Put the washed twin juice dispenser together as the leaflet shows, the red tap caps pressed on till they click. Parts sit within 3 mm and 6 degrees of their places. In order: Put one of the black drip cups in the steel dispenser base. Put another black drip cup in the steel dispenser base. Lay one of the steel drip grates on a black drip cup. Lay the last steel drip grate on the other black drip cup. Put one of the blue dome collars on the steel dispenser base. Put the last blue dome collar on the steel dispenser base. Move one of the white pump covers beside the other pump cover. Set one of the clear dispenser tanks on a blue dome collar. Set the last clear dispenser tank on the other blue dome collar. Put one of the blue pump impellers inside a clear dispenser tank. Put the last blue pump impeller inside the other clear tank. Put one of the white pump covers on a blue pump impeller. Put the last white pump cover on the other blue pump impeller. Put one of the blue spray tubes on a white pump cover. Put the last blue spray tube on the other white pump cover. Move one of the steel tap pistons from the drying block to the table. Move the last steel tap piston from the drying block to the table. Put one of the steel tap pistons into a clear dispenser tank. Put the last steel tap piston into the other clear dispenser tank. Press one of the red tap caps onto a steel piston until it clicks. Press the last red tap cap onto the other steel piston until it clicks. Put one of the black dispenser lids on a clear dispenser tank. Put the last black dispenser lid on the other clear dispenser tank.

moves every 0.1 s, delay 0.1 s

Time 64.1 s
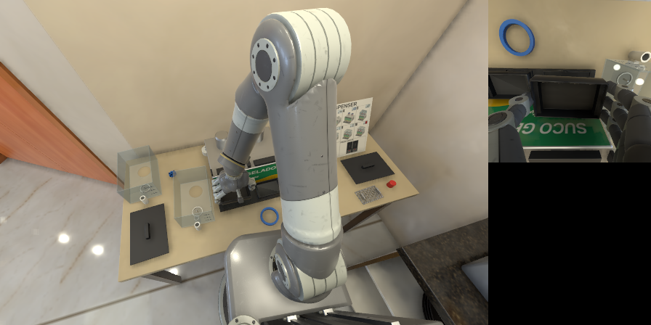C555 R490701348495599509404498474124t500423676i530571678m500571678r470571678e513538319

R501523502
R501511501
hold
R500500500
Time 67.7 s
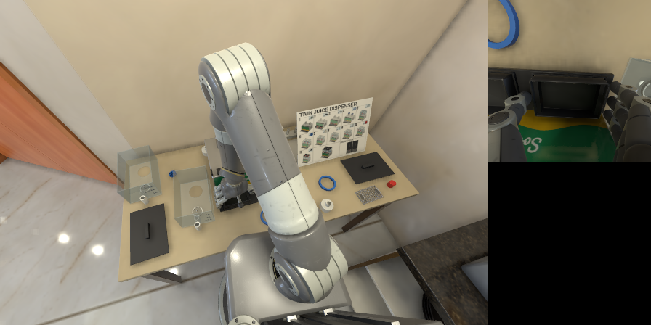C555 R489717352497599511404500473141t500417676i530581678m500581678r470581678e496551327

R508480500
R522474501
R534473502
R543477503
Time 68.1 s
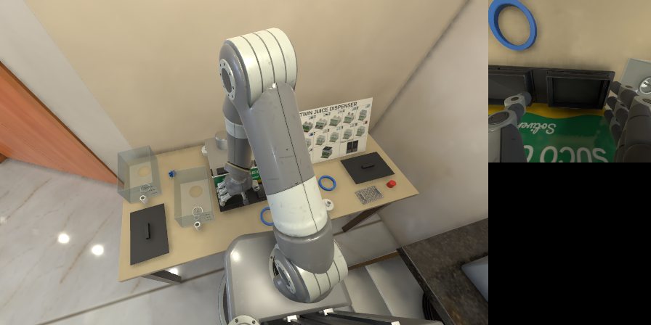C555 R498707353497599511404500473142t500416676i530581678m500581678r470582678e511542323

R547483503
R545488502499499500500
R541491502e540493495
R540492503e536494493
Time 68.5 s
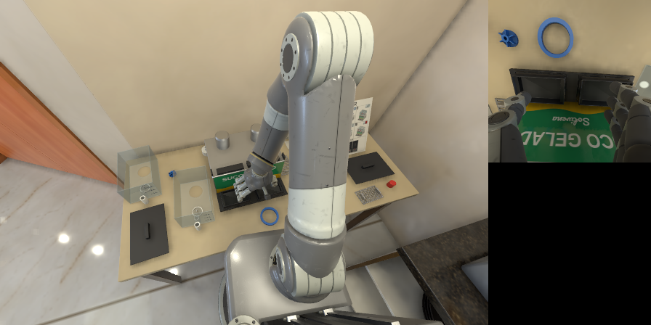C555 R518700354497599511404500472142t500416676i530581678m500581678r470582678e531537321

R540494502
R540495502500500500500
R540495503
R540496503
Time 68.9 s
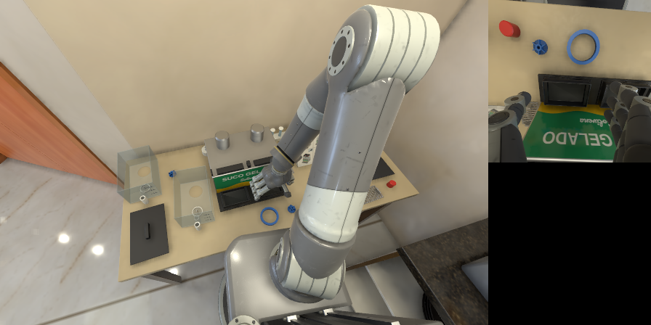C555 R536698355496599510404500471142t500416676i530581678m500581678r470582678e549536317

R541496502
R544497502
R546497502500499500500
R549498503
